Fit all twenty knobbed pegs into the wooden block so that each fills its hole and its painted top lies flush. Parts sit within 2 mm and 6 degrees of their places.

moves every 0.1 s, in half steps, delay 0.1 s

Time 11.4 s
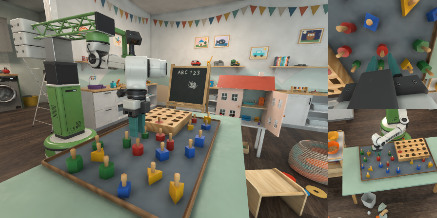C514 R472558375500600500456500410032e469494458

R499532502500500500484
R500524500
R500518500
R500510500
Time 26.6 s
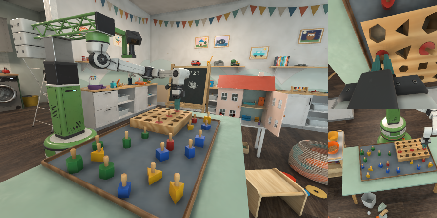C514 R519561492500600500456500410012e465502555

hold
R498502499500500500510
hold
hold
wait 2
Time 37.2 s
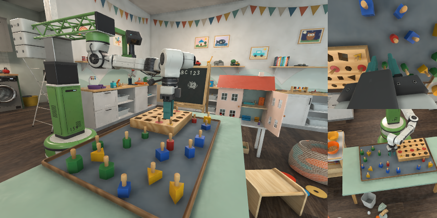C514 R500547397500600500467500406032e478492479

R484500407498526499500
R483504409499528497500
R485508414499528497500
R489514432498528499500
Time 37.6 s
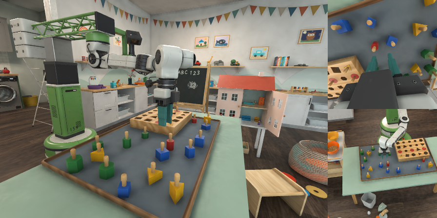C514 R496548377500600500448500414032e469490457

R494518453500526500500
R497516476500520500500
R498512487498516499500
hold
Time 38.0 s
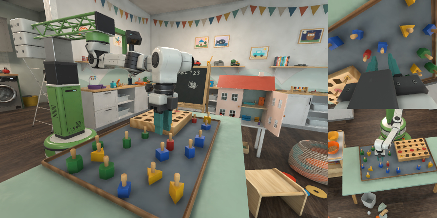C514 R495551368500600500434500425032e458490442

hold
hold
hold
hold
R499514502
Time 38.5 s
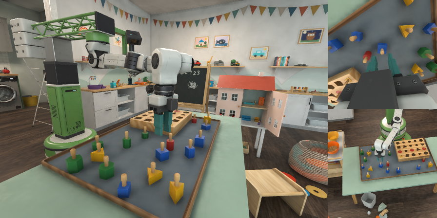C514 R495552368500600500433500426032e458490442

R497530501
R498536499
R498532499
R500534500
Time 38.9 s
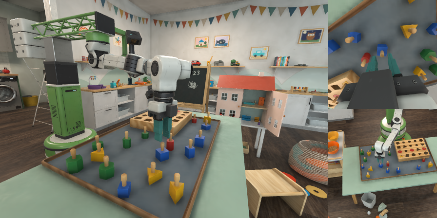C514 R494558368500600500433500426032e458493442

R500534500500500500484
R500526500
R501518503
hold
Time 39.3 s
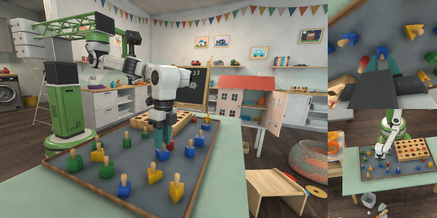C514 R495564368500600500433500426030e456496441

hold
R500498500501500498484
hold
R498500499500500500500
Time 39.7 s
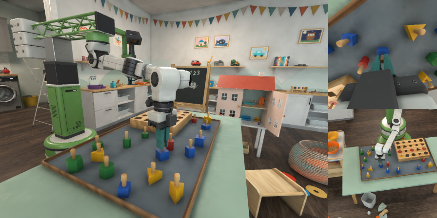C514 R494565368500600500433500426012e456497441

hold
hold
R500500500
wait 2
R500482500
R500462500
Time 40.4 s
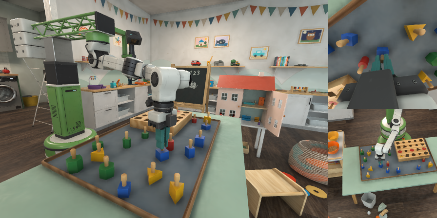C514 R494565368500600500433500426012e456497441

R500438500
R500424504e518458512
R494420524500496500500
R486426547500490500500
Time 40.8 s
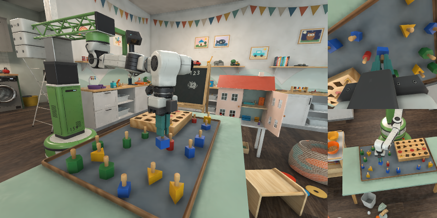C514 R494551369501600500433500426012e459491443

R481446572499484502500
R474470590501480503500
R471488603501476503500
R469496608501474503500e544512620
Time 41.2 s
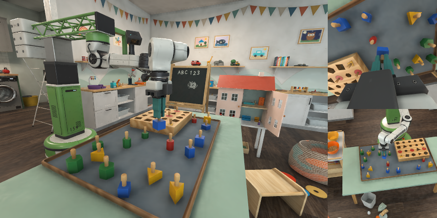C514 R490542385501600500442500418012e473488463

R469498611502474501500
R469500611502474501500
R469500608501474503500
R470500609501474503500
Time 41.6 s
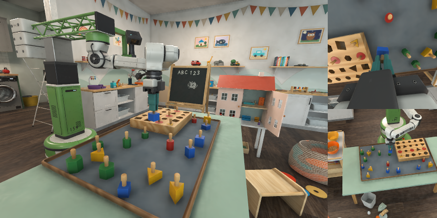C514 R484541409501600500459500409012e480491488

R470502609500474500500e503512608
R470506609500474500500e496512605
R473516597501478503500e490522595
R478528574501482503500e487528575
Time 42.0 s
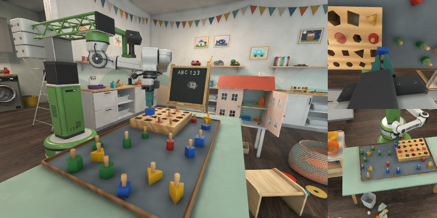C514 R477542432501600500477500403012e481494511

R486534547500488500500
R495534522
R499526506
R500516500
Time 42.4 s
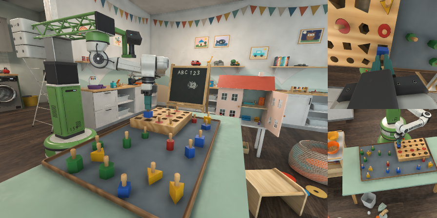C514 R475550440500600500483500401012e479500522

R500508500
hold
hold
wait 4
R501502498
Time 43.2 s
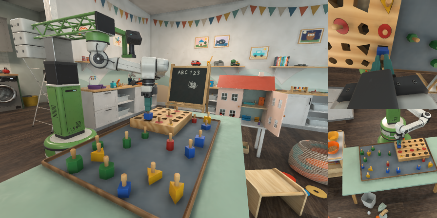C514 R475551440500600500483500401012e479501523

R501506498500502500500
R498512499
R500516500
R500522500
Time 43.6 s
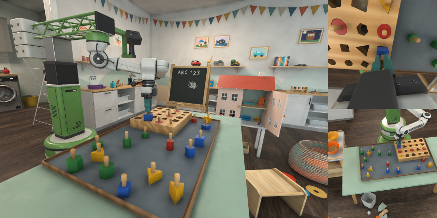C514 R475553440500600500482500402012e479502522

R500526500
R499526502
R500526500
R500520500e499504502
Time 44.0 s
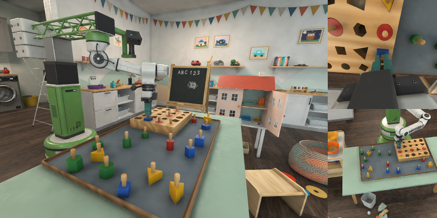C514 R475559440500600500483500402012e478505523

R500514500
R500506500
hold
hold
R500502500500500500510
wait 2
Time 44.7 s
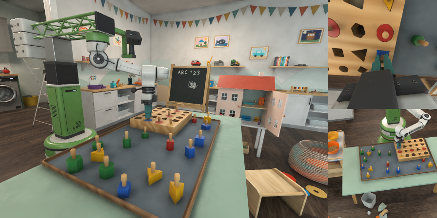C514 R475561440500600500482500402012e478506523

hold
R498502499
hold
hold
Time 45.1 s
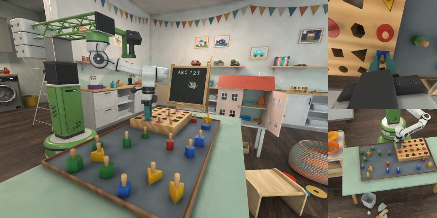C514 R475562440500600500483500402022e477506523

hold
R500482500500500500510
R498462499
R495444493
R491436479500502500500
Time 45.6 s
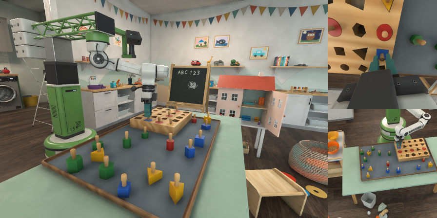C514 R475558440500600500482500402022e478504523

R476446453500506500500e515466447
R463464430500508500500e514472419
R456482414500508500500e510486410
R455494412500508500500e503492402
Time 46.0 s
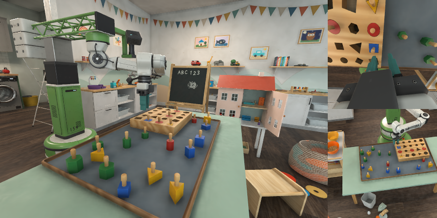C514 R470547431500600500479500402032e481498512

R453500411500508500500
R453500411500506500500
R453500411500506500500
R454500413500508500500e481494405
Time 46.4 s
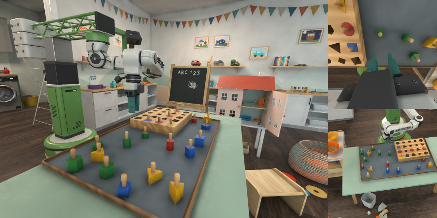C514 R460546412500600500474500404032e480497491

R454498413498508499500e478488411
R453498411498508499500e472490410
R453500411500508500500e466492408
R455500412500506500500e461490413
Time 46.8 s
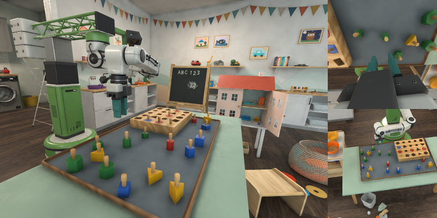C514 R450546392500600501468501405032e475495470

R455498412498506499500
R453498411498508499500
R453500411497508501500
R455502412497508501500
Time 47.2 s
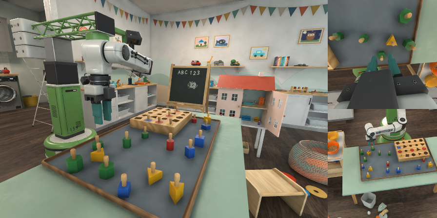C514 R440546373500600501463501407032e465494451

R456508417500508500500e434492425
R460512423500508500500e433492431
R470518443498508499500e447496451
R482522463498506499500
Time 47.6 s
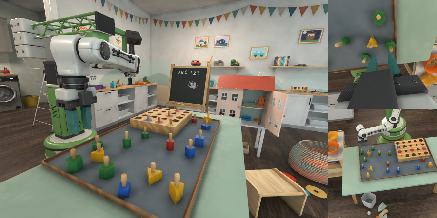C514 R430547355499600501458501409032e450492435

R493520480498504499500
R496514491498504499500
R499508497
hold
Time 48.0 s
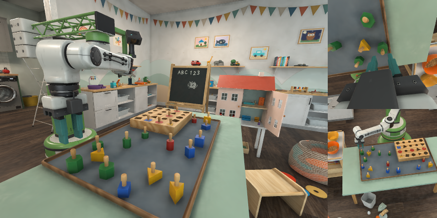C514 R427552350500600500454500411032e445493430

hold
hold
hold
R500516500
R499534502
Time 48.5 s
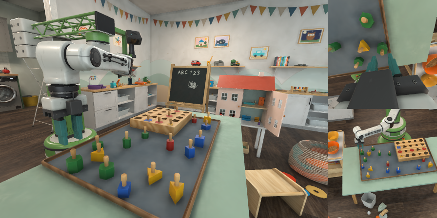C514 R427552350500600500454500411032e445494430

R499544502
R500540500500502500484
R500530500
R502518501500500500500
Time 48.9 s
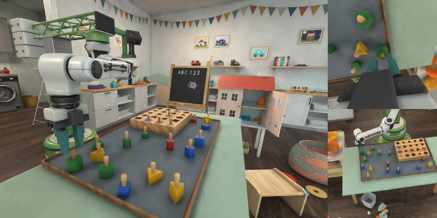C514 R427560350500600500453500411032e444498430

R502508501
hold
hold
R500500500500500500484
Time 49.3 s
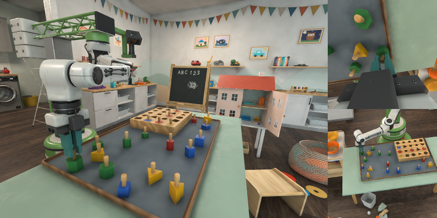C514 R427563350500600500453500411016e444500431

hold
hold
hold
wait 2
R500482500
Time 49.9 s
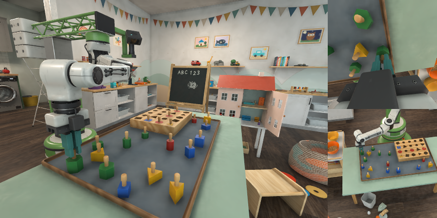C514 R427563350500600500453500411012e444500431

R500462500
R500438500
R503424504e511458501
R515416519e526454514
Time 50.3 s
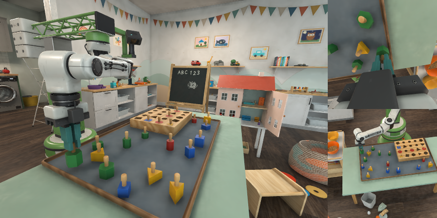C514 R428556350500600500454500411012e445496431

R533422541e548462537
R552446560e562480557
R563472573e567494569
R568490580502498501500e567504578
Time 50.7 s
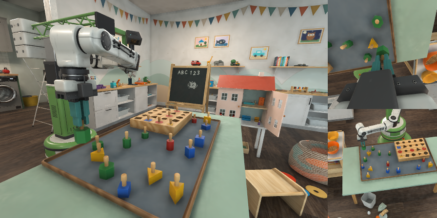C514 R434540358500600500453500412012e454489438

R569498583e562508582
R570498581500498500500e557504583
R571498579
R568500580
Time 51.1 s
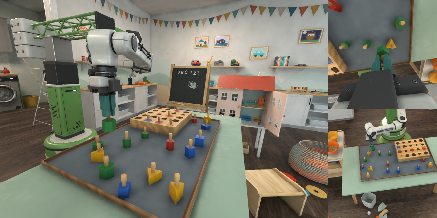C514 R449539375500600500454500411012e468489455

R568500580502498501500
R570500581e533502582
R570500581e529496584
R570498581
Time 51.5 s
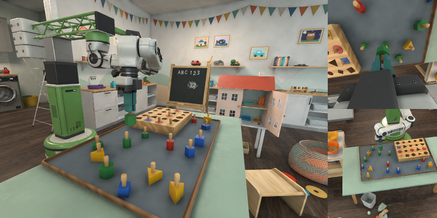C514 R464539392500600500455500410012e477491473

R568498580500498500500
R568500580
R570500581e510500578
R570498581e506496576
